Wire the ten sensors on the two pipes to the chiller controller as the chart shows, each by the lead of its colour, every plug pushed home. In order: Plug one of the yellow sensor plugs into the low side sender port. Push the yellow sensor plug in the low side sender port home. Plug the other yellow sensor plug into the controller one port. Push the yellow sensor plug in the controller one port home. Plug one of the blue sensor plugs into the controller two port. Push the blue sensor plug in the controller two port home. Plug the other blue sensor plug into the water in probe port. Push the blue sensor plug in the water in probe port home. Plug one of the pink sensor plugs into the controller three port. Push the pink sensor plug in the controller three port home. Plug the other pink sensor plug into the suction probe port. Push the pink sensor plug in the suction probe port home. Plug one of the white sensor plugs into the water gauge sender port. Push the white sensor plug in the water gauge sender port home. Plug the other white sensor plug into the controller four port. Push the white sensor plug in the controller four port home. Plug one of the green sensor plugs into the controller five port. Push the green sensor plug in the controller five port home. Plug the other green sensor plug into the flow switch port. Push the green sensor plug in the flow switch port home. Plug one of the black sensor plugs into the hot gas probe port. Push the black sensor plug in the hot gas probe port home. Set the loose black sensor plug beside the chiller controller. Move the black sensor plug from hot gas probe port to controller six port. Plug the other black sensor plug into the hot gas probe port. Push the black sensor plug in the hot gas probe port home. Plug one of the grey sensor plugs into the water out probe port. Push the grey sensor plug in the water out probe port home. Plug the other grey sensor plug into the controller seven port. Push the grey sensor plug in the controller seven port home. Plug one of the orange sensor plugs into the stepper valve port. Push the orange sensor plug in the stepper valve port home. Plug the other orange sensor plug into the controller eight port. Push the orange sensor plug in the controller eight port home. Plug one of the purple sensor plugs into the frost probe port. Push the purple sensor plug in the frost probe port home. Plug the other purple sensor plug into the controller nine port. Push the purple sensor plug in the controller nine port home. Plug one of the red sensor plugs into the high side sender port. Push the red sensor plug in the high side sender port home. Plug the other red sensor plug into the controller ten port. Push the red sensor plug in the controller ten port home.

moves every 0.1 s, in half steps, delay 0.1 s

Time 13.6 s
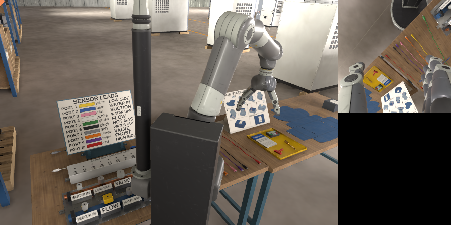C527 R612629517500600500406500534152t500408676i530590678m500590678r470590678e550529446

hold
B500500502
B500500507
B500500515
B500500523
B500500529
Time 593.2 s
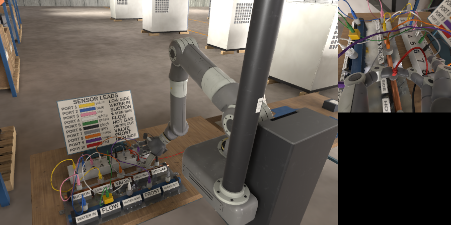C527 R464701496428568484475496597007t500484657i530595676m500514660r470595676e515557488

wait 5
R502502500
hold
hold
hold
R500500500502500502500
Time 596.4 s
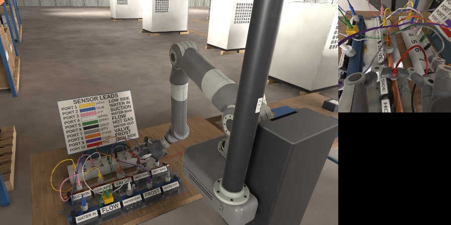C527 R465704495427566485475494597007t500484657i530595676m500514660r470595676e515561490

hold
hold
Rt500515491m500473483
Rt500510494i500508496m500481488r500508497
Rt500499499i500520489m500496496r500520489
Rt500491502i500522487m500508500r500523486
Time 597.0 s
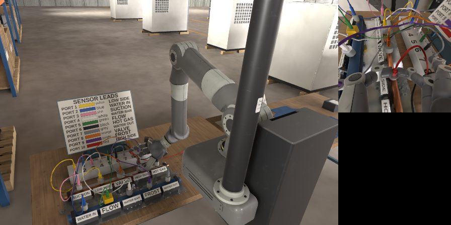C527 R465704495427566485475494597007t500484657i530598674m500514660r470599674e516561490

Rt500490502i500520487m500510500r500520486
Rt500490502i500514489m500510500r500518485
Rt500495500i500508493m500505500r500514488
Rt500499499m500501500r500510490
R502500500
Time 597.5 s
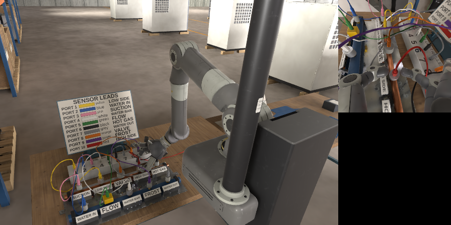C527 R465704495426566485475494597028t500474658i530624658m500525660r470628653e516560490

R504496501t500501500m500499500r500502498
R509488503r500501500
R520474501
R532458499r500495505
R542440497502500498500r500494506
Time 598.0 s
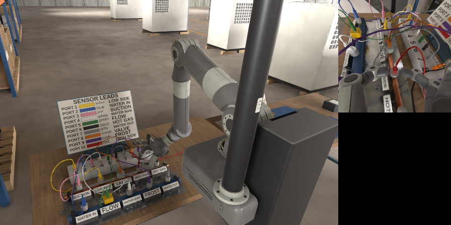C527 R469698495426566486475494597026t500474658i530624657m500524660r470629653e519555490

R550426494501498494500r500497503
R551416491502498487500
R552412493505498481500r500501499
R552416507508498474500
R553424523511496468500
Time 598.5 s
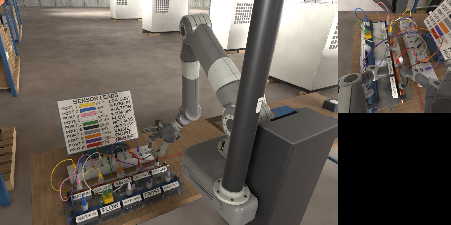C527 R484676495437577489474492596026t500474658i530624657m500524660r470624658e524528475

R556438543510496464500e492428416
R557452559510498464500
R557464573512498463500
R559474581514498461500
R559482583514498461500
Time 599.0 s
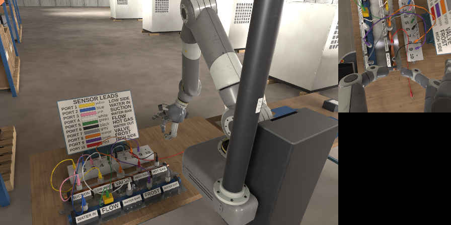C527 R499664509462593496470492595026t500474658i530625657m500524660r470624658e523516460

R557488584514498463500
R555498586516498463500e442532492
R555508586516498463500e431546500
R553522582516498463500
R548536579518500462500
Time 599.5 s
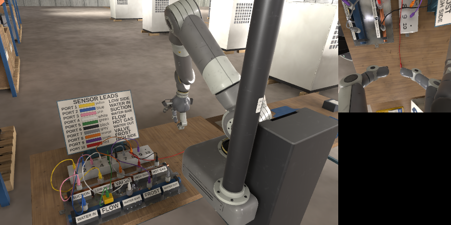C527 R516663532495600508465491593026t500474658i530625657m500524660r470624658e510522458

R545552573518500462500
R539566564518498462500
R531580552518498464500
R525588542520498464500e434618505
R521594537521498466500e443622502
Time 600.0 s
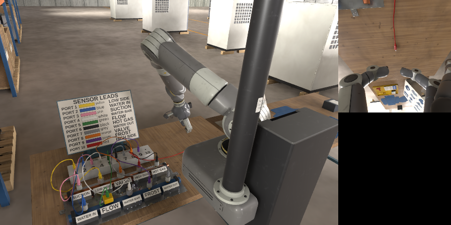C527 R528681549528593522462490592026t500474658i530625657m500524660r470624658e491547462

R515596530519498468500e448630495
R512588522516498473500e458628489
R509576519513498480500
R506556513510498486500
R503536508
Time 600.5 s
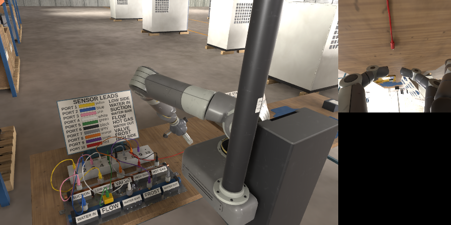C527 R533703557550580534459488590026t500474658i530625657m500524660r470624658e479580462

R501518504504498497500
hold
hold
hold
hold
R500510500
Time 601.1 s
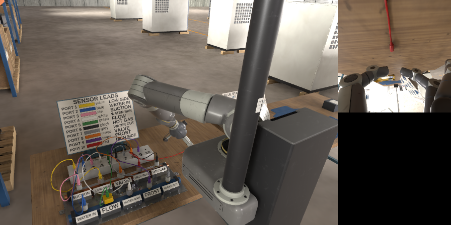C527 R533706557551578536458487590026t500474658i530625657m500524660r470624658e478588460

R500522500500498500500
R500538500500496500500
R500550500500496500500
R500556500500496500500
R498554502500496500500
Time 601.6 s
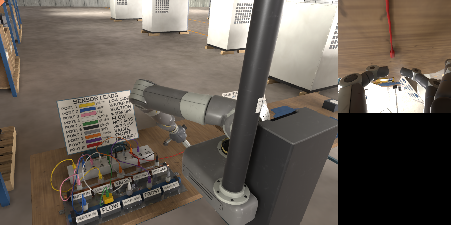C527 R533714557551578536456487589026t500474658i530625657m500524660r470624658e479594461

R500542500
R500530498
R500518500
R500508500
hold
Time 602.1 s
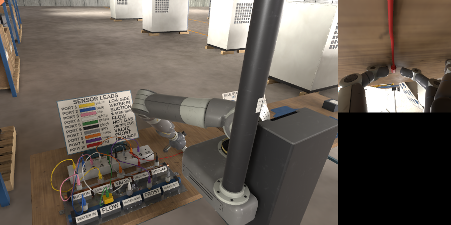C527 R533725557550578537454487588026t500475657i530625657m500524660r470624658e480603462

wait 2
Rt500499501
hold
R500504500
hold
Rt500499502
Rt500503501m500496500r500501499
Rt500504501m500495500
hold
Rt500503500m500495500
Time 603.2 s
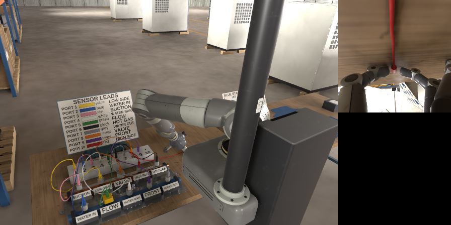C527 R533725557550578537454488588021t500477657i530625657m500521660r470623659e480603462

Rt500503500m500495500
Rm500495500
Rt500503501m500495500
Rt500503501m500495500
Rt500503501m500495500
